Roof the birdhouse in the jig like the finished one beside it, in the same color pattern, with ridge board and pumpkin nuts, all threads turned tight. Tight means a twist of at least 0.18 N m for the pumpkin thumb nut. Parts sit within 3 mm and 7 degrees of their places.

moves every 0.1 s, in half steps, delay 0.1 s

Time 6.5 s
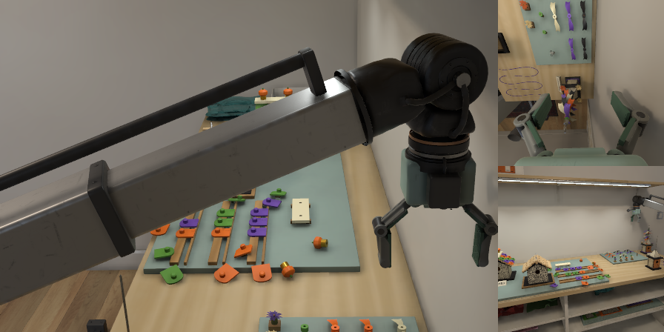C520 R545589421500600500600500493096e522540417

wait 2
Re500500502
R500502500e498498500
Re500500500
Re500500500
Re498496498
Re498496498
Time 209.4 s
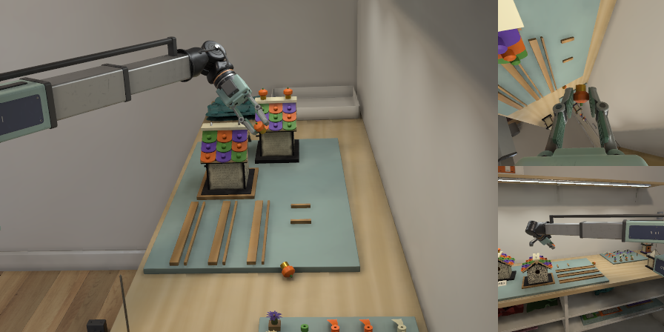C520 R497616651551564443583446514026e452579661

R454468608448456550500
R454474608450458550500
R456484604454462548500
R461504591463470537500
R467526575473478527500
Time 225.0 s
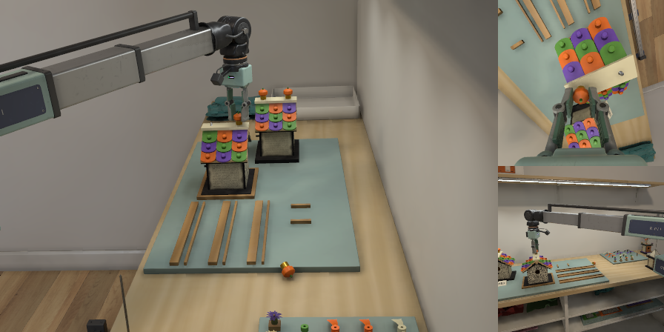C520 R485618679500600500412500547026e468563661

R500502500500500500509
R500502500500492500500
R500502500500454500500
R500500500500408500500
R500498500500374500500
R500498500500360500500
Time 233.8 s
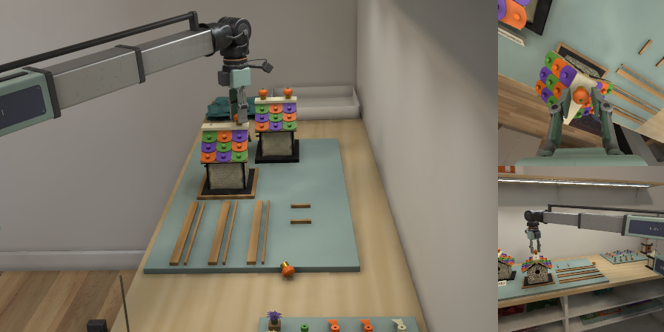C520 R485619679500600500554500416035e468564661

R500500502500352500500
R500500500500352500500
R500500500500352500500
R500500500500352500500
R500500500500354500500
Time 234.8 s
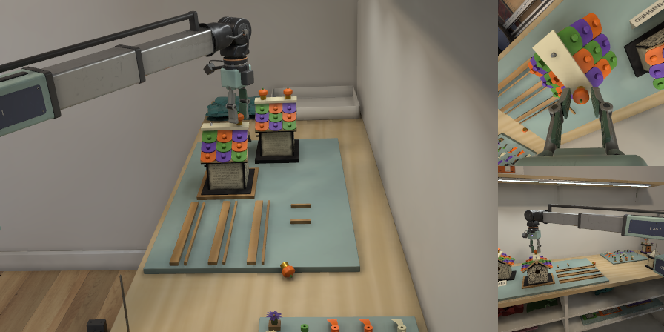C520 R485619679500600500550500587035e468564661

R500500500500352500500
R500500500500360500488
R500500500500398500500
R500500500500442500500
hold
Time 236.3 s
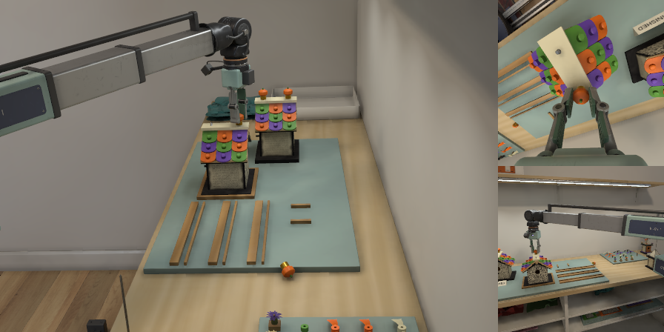C520 R485619679500600500557500582026e468564661

R500500500500644500500
R500500500500644500500
R500500500500644500500
R500500500500644500500
R500500500500636500500
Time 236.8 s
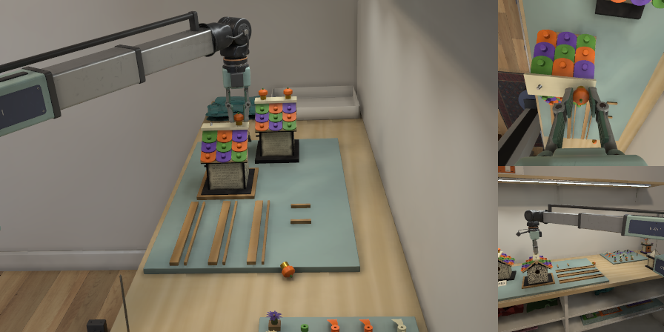C520 R485619679500600500600500496026e468564660

R500500500500598500500
R500500500500556500500
hold
hold
hold
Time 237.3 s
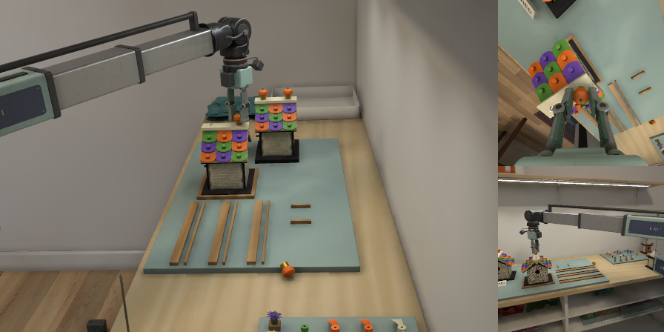C520 R485619679500600500579500438026e468564660

hold
R500500500500510500490
R500500500500522500490
R500500500500532500490
R500500500500534500500
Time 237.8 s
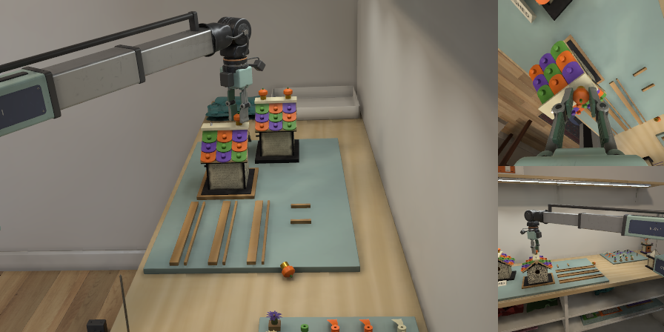C520 R485619679500600500574500432026e468564660

R500500500500536500500
R500500500500536500500
R500500500500536500500
R500500500500536500500
R500500500500536500500
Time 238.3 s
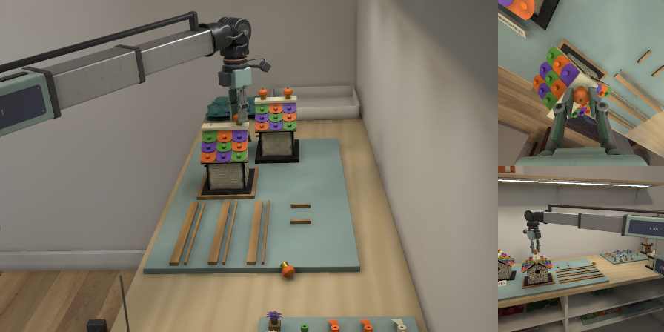C520 R485619679500600500555500416026e468564660

R500500500500534500500
R500500500500498500500
hold
hold
hold
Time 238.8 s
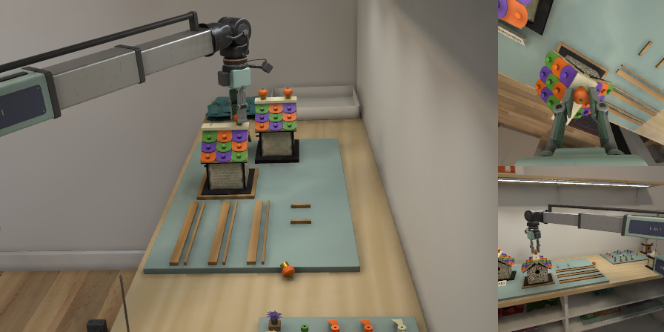C520 R485619679500600500548500412026e468564660

hold
R500500500500514500500
R500500500500528500500
R500500500500530500500
hold
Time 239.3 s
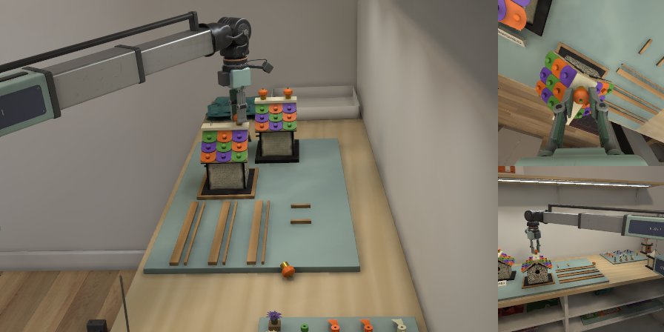C520 R485619679500600500542500409026e468564660

R500500500500510500500
hold
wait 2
R500500500500502500512
hold
hold
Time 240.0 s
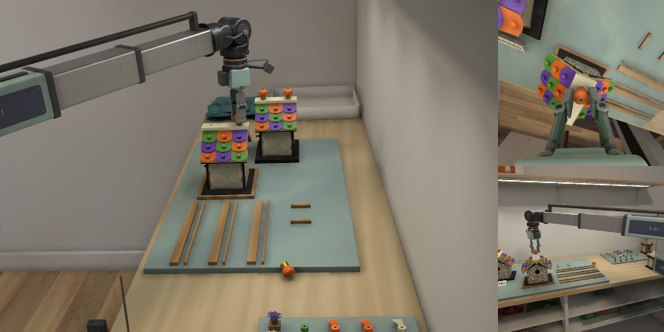C520 R485619679500600500537500407026e468564660

hold
hold
hold
R500492500
R500476500
R502446494
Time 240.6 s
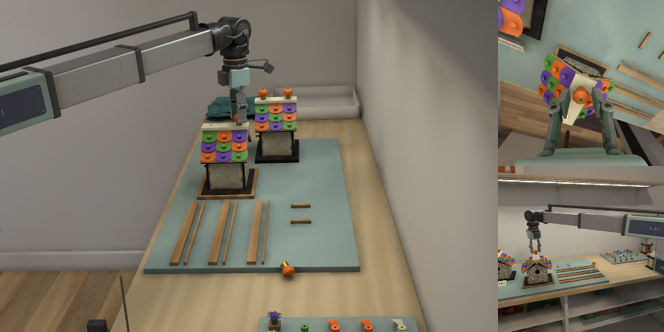C520 R485619679500600500536500407038e468564660

R502416486502496500500
R506402458506486500496
R513410417510472500500
R522442381514458500500
R525488357516450499500
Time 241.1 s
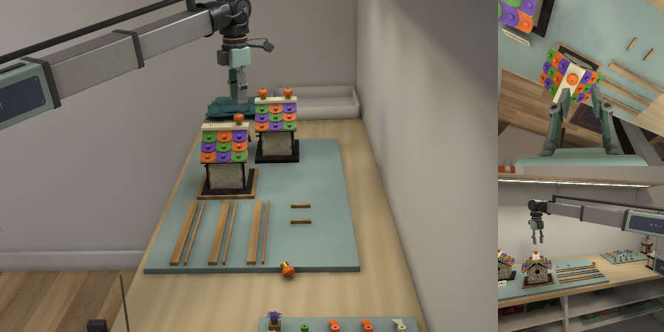C520 R486603671500600504545503411034e468551654

R527528351518446497500
R527558353518444495500
R527574355518444493500
R525580359518446493500
R525586359518448491500
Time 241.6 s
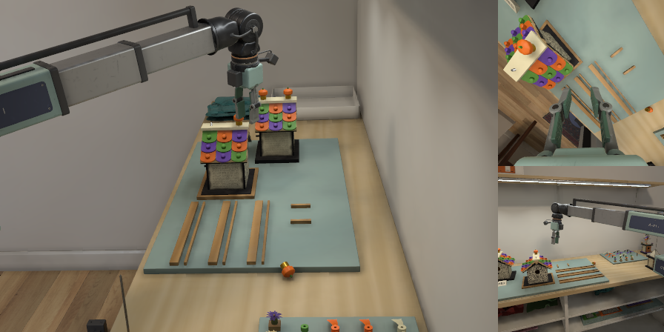C520 R492610641499599516575512434034e472555621

R525584359518448489500
R525586359518448487500
R525582357518446487500
R525580357517446485500
R525578355517446485500
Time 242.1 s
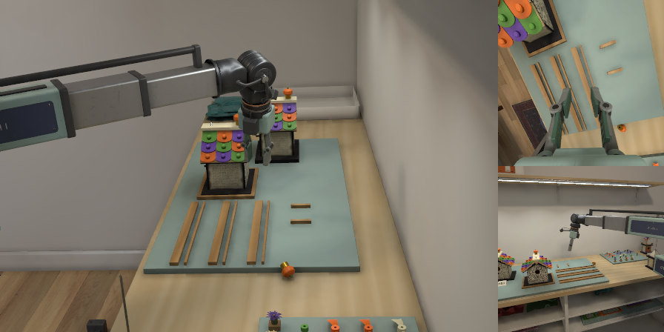C520 R497627613498596528594512468034e475572589

R525574355517446483500
R527572353517446481500
R527568351519446479500
R527564349519446477500
R527560351519448475500
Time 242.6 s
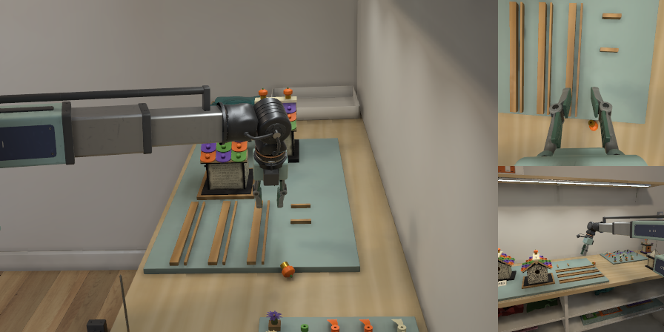C520 R502642583496592540600502506034e480587558

R525554355519450475500
R523552371517456477500
R518550393513464482500
R513546427510476488500
R507540464504486492500
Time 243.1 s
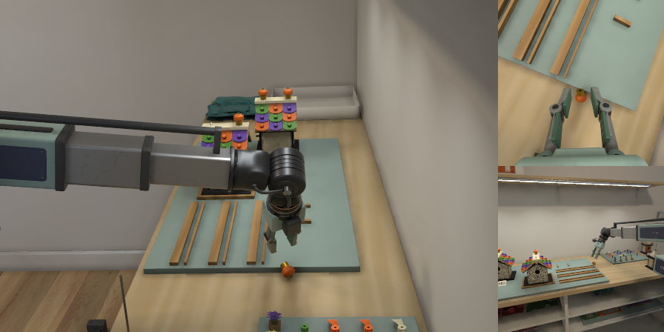C520 R507653557496587550592484535034e484599529

R504530490
hold
R500508502
hold
hold
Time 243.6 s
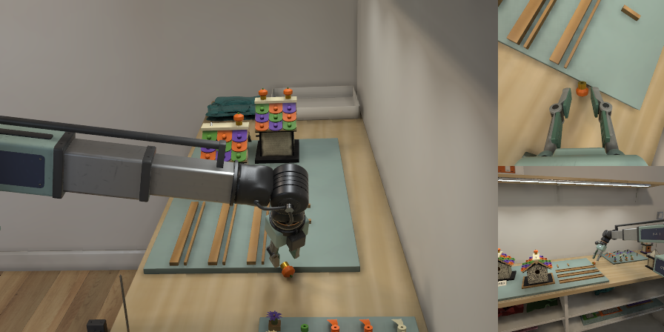C520 R508658554496586550590481539034e485604525

hold
R504510500
R508522500
R510538506
R508546514
R505542516
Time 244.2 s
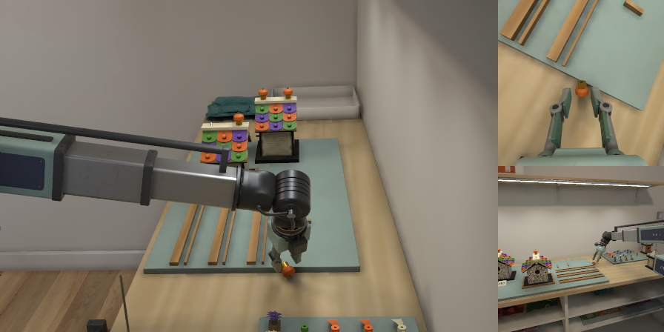C520 R509662554496586550590482539034e486607525

R501532516
hold
hold
hold
R500502500500500500485
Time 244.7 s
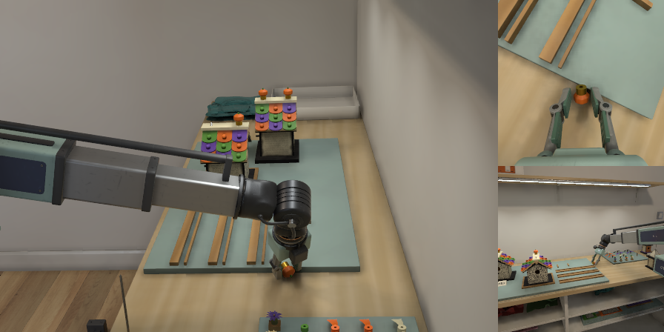C520 R509667557496586550590482539034e487612527

hold
hold
hold
hold
hold
R502484500
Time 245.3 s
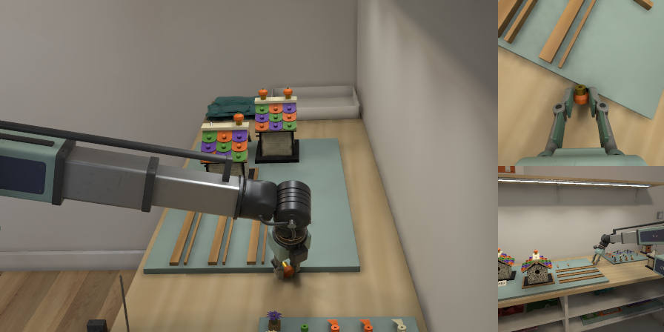C520 R509667557496586550590482539026e487612527

R500464504500500498490
R495436518500496490500
R485416539499492478500
R474406569499484460500
R465404597498476444500
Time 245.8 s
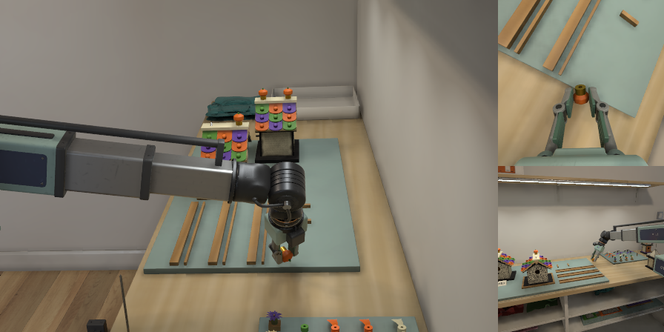C520 R508657560501587550588476541026e484605529

R458412620496472432500
R453420630493472428500
R451428636491472426500
R449434638489472426500
R449438640485474426500
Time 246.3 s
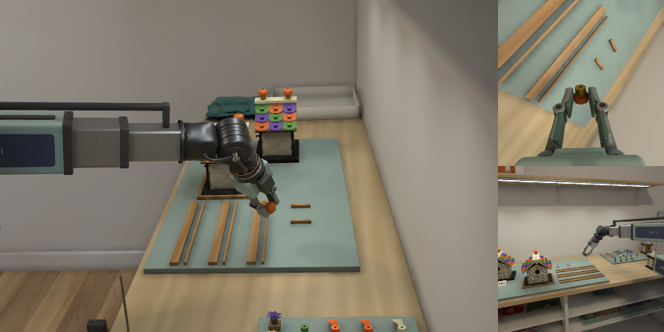C520 R499640584531582549559443558026e461591549

R449440642483474427500
R449440642479476427500
R447442642477478427500
R449446640475480429500
R449450636476482431500
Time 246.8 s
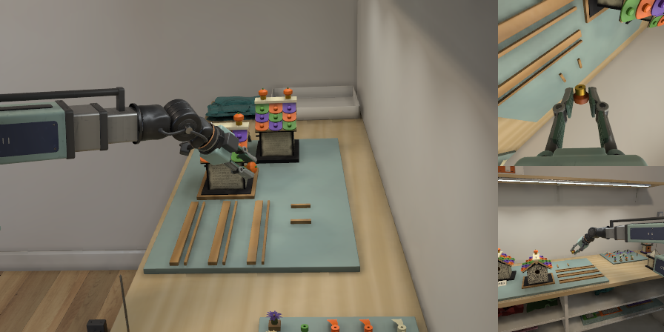C520 R489628613561565546515434573026e435589572

R453454628476484437500
R454458618476488443500
R458462612476490447500
R460464606476492449500
R462466603476494449500
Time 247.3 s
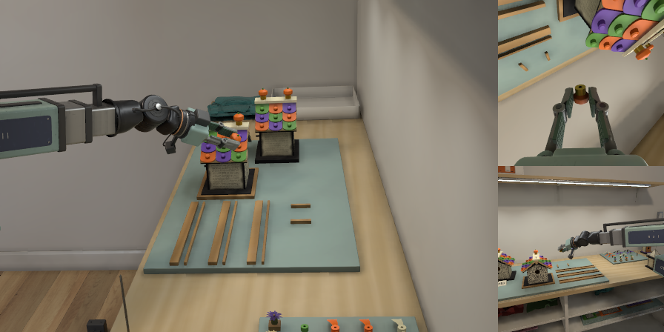C520 R480620637580543542483449584026e418591595

R462466605474494449500
R456466618470496443500
R451466632466498439500
R449470638468502439500
R451480632470502445500
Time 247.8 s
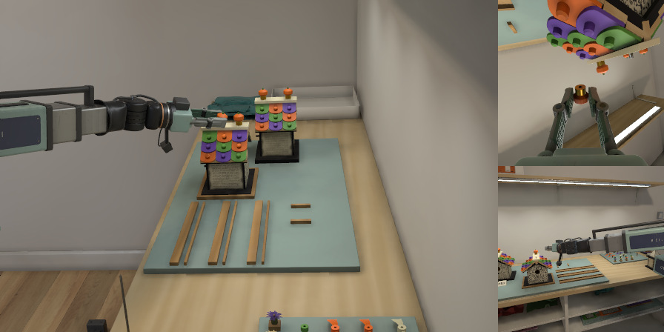C520 R471614661590519538466477591026e407597616

R458504608479502459500
R467526579485502473500
R480536547
R491534522
R498522508
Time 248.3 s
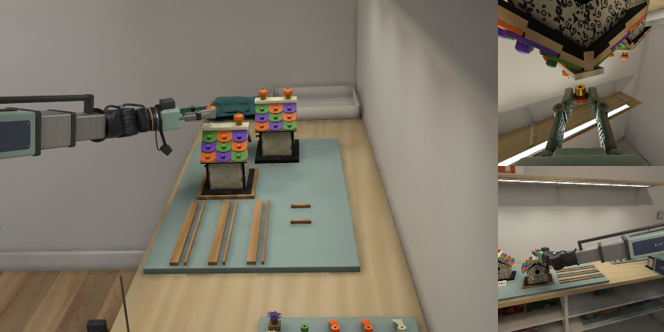C520 R464616679594502535465497594026e399608637

hold
hold
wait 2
R500502500500500498500
R498504498
R498508498502500498500
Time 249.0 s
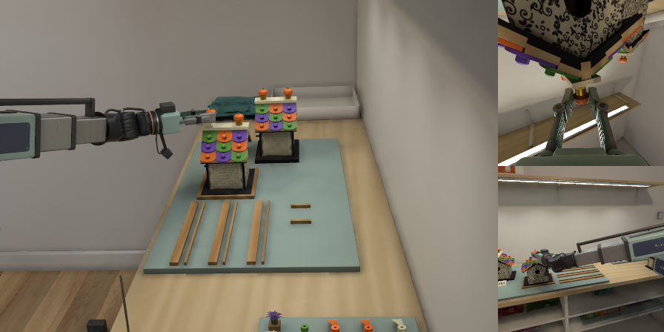C520 R464618680594502535465497594026e399611638

R498508498
R500508500
R500508500
R500510500
R500510500
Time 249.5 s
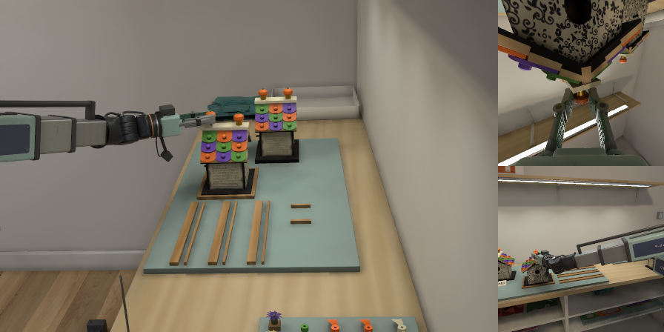C520 R464620679594501535465497594026e399613638

R500508500
hold
hold
R500502500498500500512
hold
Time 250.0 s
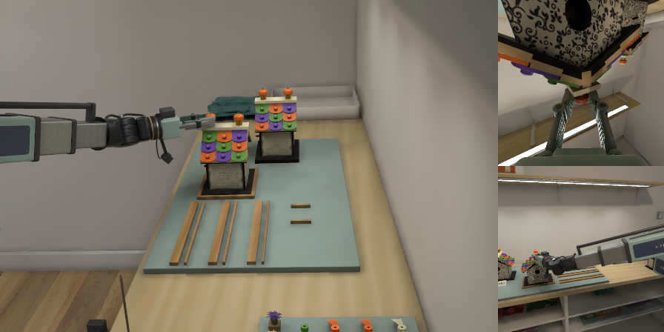C520 R464621679594501535465497594026e399614638

hold
R500500500
hold
R500498500498500504500
R500498500496500508500
R500498500493500520500
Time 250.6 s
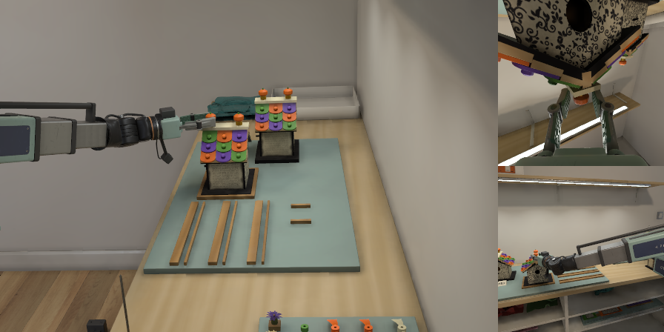C520 R464621679594501535465498594038e399614638

R500496500489500530500
R500494500484500543500
R500494500480500551500
R500492500478498557500
R500492502478498559500
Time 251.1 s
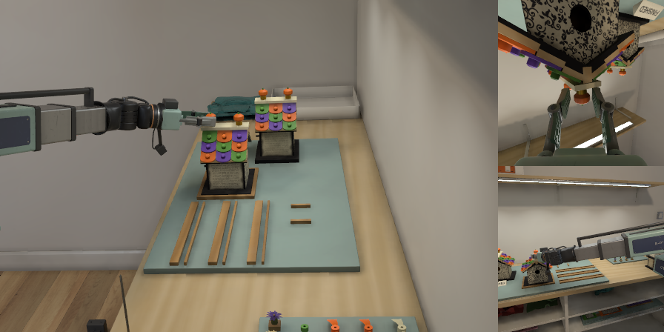C520 R464620679591524533466498594038e400602639

R500492502478498561500
R500494504476498561500
R500496504476496561500
R498496504476496561500
R500496504476498561500
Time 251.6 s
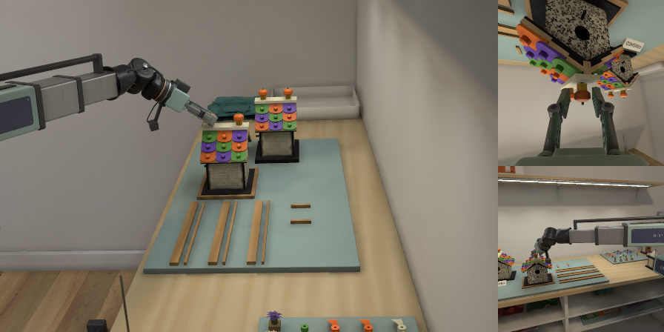C520 R465619679573563527466499594038e410582643

R502496504476498561500
R502496504478498561500
R504496504478498561500
R504496504478498559500
R506496504478500557500
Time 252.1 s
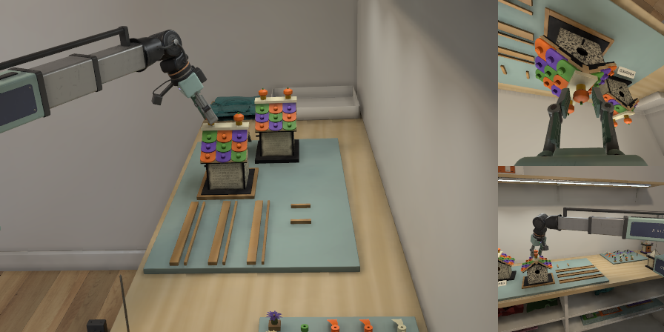C520 R465618680539591515465499594038e428568651

R504498502480500551500
R504500500484500543500
R504500500487500532500
R502500502491500524500
R502500502495500514500
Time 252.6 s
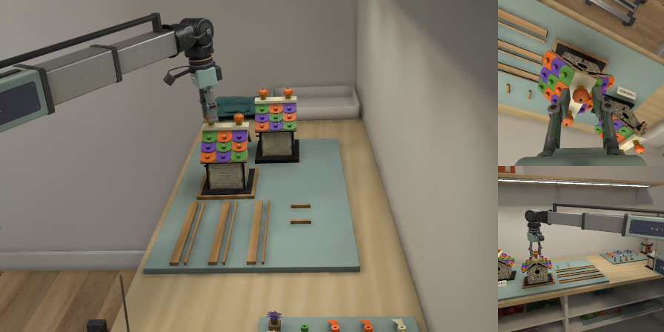C520 R466618680506600503465500594038e447563659

R502500500496500508500
hold
R500500500
hold
hold
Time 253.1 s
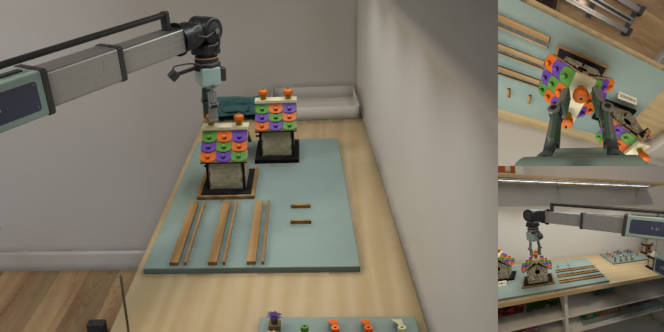C520 R466618680500600500465500594038e451563661

R500500500500500500486
hold
R500500500500498500500
R500502500500506500500
R500502500500542500500
R500502500500584498500
R500500500500618498500
R500500500500634500500
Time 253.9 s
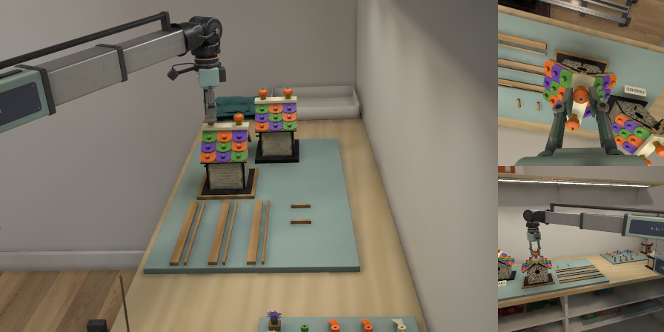C520 R466618680500600500490500600026e451563661

R500500500500640500497
R500500500500640500500
R500500500500640500500
R500500500500640500500
R500500500500642500500
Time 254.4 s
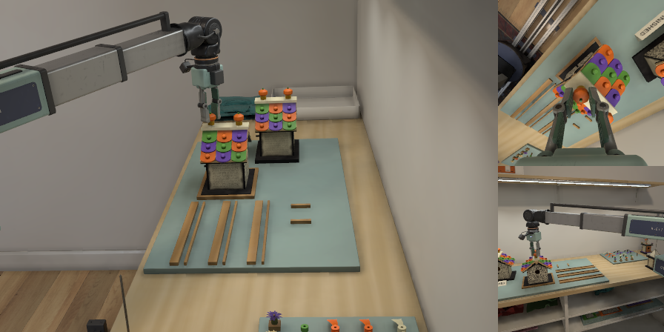C520 R466618680500600500576500565026e450563661

R500500500500642500500
R500500500500642500500
R500500500500640500500
R500500500500640500500
R500500500500642500500
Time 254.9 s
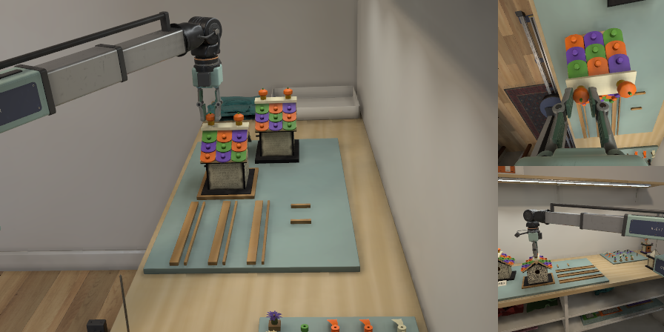C520 R466618680500600500596500472026e450563661

R500500500500642500500
R500500500500642500500
R500500500500640500500
R500500500500640500500
R500500500500640500500
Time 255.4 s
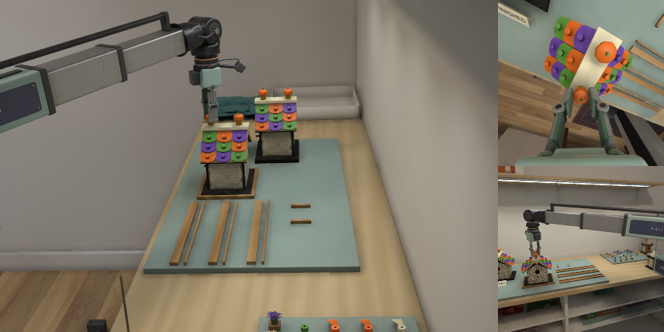C520 R466618680500600500530500405026e450563661

R500500500500642500500
R500500500500642500500
R500502500500642500500
R500502500500642500500
R500502500500640500500
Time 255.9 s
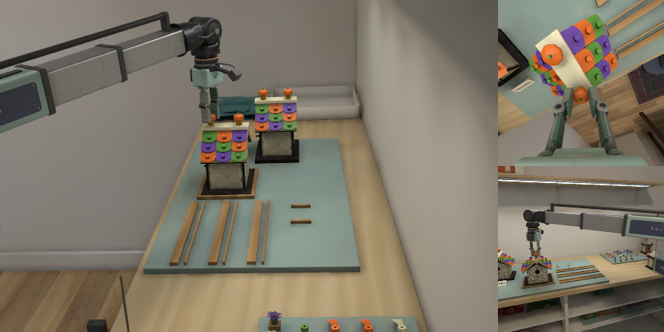C520 R466618680500600500437500422026e450563661

R500502500500640500500
R500502500500640500500
R500502500500642500500
R500502500500634500500
R500502500500598500500
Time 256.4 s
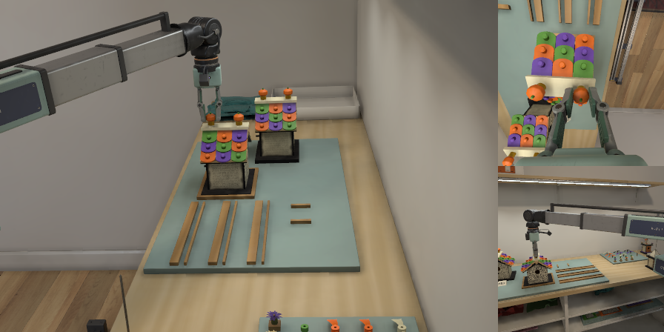C520 R466618680500600500400500509026e450563661

R500502500500556500500
hold
hold
hold
hold
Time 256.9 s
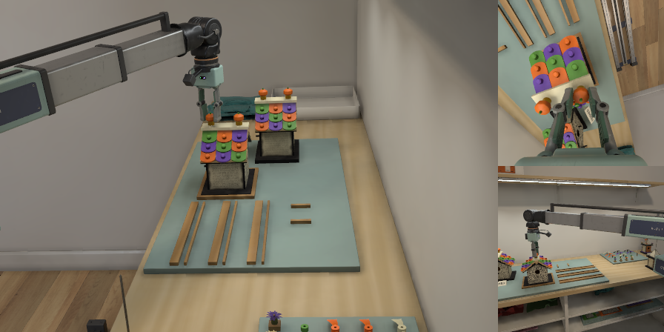C520 R466618680500600500409500541026e450563661

R500502500500498500509
R500502500500490500500
R500502500500452500500
R500500500500408500500
R500498500500376500500
R500498500500360500500
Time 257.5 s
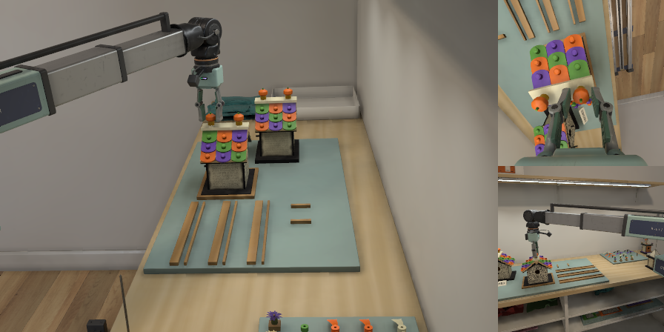C520 R466618680500600500402500522035e450563661

R500500500500356500500
R500500500500354500500
R500500500500352500500
R500500502500352500500
R500500500500352500500
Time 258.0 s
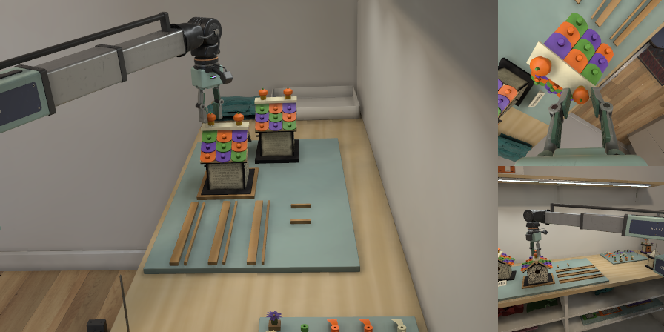C520 R466618680500600500428500430035e450563661

R500500500500352500500
R500500500500352500500
R500500500500352500500
R500500500498354500500
R500500500498354500500
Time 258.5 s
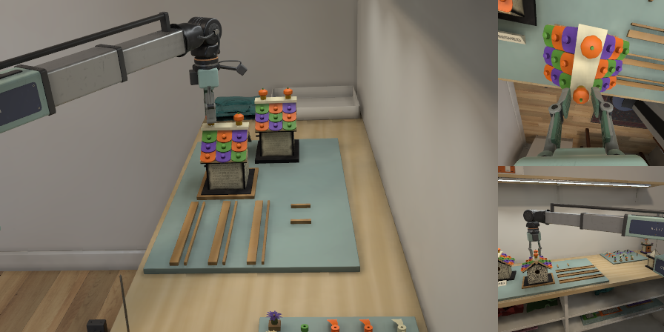C520 R466618680500600500523500403035e450563661

R500500500500352500500
R500500500500352500500
R500500500500352500500
R500500500500352500500
R500500500500352500500
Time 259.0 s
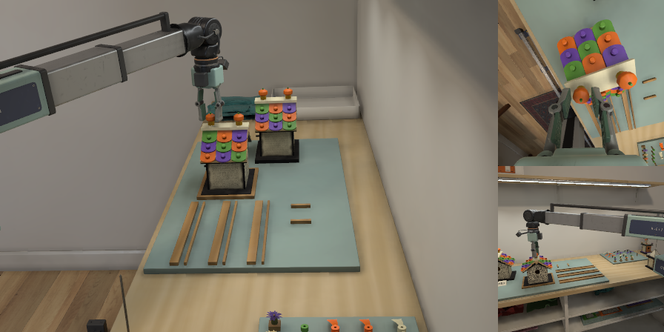C520 R466618680500600500595500469035e450563661

R500500500500354500500
R500500500500354500500
R500500500500354500500
R500500500500352500500
R500500500500352500500
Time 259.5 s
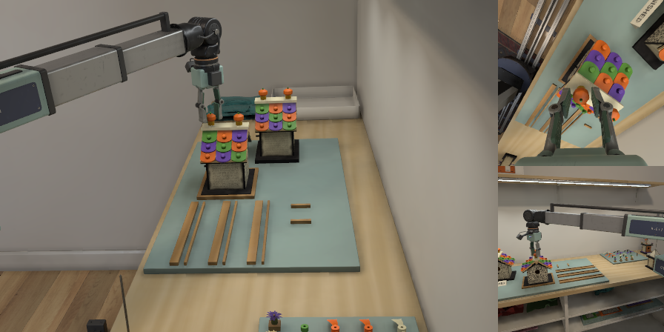C520 R466618680500600500576500565035e450563661

R500500500500352500500
R500500500500352500500
R500500500500352500500
R500500500500360500488
R500500500500398500500
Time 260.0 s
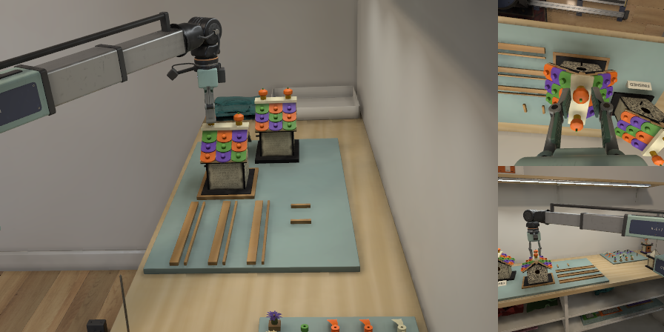C520 R466618680500600500483500598035e450563661

R500500500500442500500
hold
R500500500500500500500
R500500500500544500500
R500500500500588500500
